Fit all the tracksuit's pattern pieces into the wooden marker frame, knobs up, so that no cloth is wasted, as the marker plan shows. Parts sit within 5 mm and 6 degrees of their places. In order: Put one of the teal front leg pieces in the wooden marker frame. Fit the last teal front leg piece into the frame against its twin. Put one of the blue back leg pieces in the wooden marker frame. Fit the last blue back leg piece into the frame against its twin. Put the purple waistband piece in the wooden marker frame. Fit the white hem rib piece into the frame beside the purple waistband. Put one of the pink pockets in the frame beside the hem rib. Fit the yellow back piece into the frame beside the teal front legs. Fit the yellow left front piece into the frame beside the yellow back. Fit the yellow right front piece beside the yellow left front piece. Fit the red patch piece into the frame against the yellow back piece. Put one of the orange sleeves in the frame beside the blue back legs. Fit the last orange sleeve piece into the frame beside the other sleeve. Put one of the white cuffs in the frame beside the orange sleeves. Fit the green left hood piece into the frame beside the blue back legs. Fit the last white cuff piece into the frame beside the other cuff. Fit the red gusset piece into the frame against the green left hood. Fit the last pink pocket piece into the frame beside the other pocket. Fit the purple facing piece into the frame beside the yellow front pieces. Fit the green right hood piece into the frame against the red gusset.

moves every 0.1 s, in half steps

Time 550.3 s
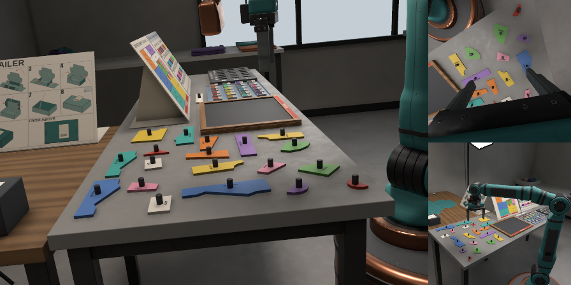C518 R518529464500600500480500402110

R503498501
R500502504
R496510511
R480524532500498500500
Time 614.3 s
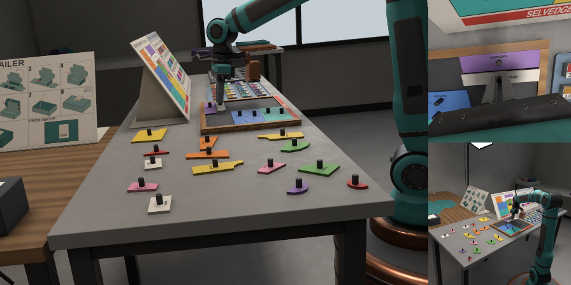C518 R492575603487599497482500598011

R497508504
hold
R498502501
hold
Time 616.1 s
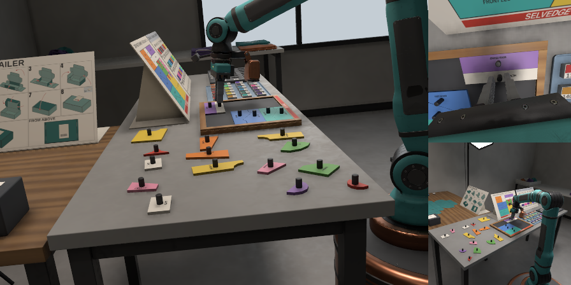C518 R491573604487599498482500598022

R512452441501472497500
R517466405501456497500
R525482371501438497500
R528490349501428497500
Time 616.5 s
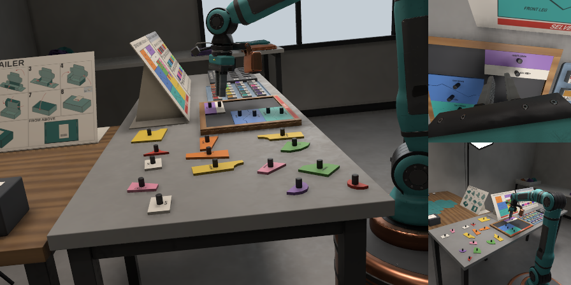C518 R494567590489599496460499592022

R530496337501422497500
R531498332501420497500
R530498331503418496500
R531498330503418496500
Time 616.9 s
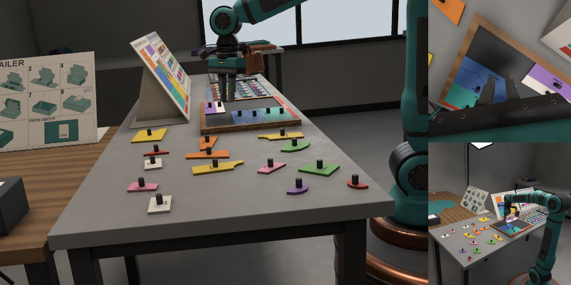C518 R499566562494600494423499563022

R531500330503418496500
R532500331502418499500
R531498332502418499500
R532498331502418499500
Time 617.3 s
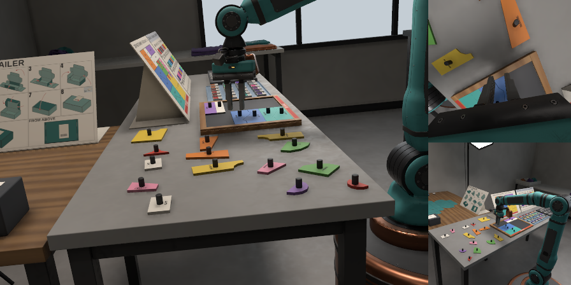C518 R504566533498600495402499519022

R531498330502418499500
R531500330502418499500
R530500331503418501500
R530500331503418501500
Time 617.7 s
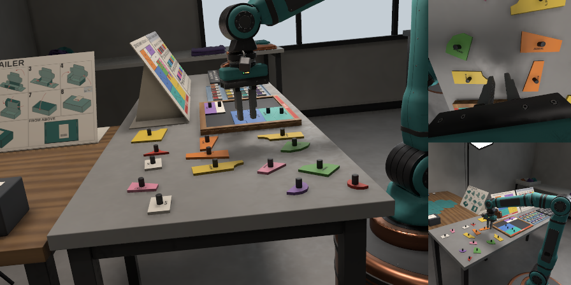C518 R509566504501600497404500471022

R531500332501418502500
R530504335501420502500
R528510345501426502500
R526520359501434502500
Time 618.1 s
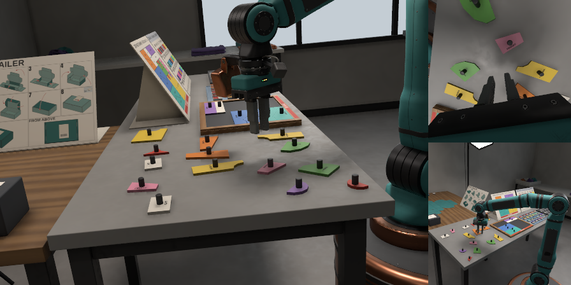C518 R514567476500600500429501430022

R519526396498450501500
R514526431498466501500
R506524466
R504518485
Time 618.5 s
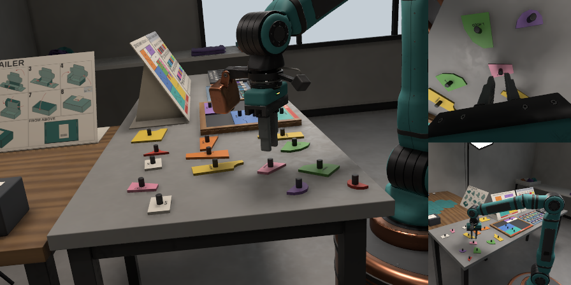C518 R517572461500600501448501415022

hold
R502504499
hold
R501500502
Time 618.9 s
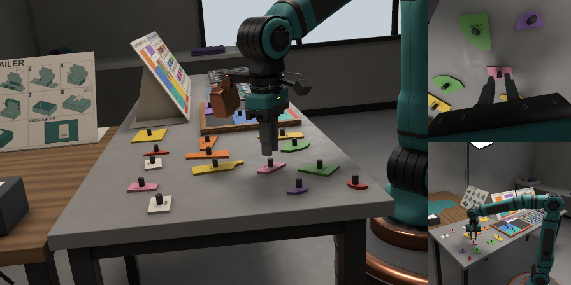C518 R517574460500600500448500415022

hold
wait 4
R504496503
hold
hold
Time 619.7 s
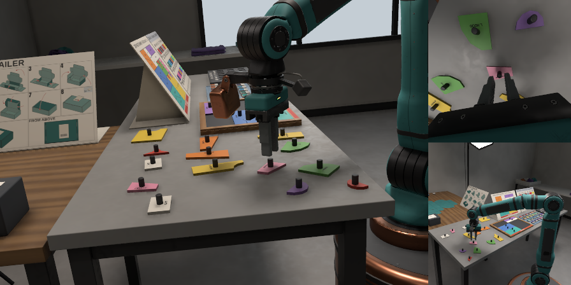C518 R517574461500600500448500415022

R502498504
hold
hold
hold
R503508501
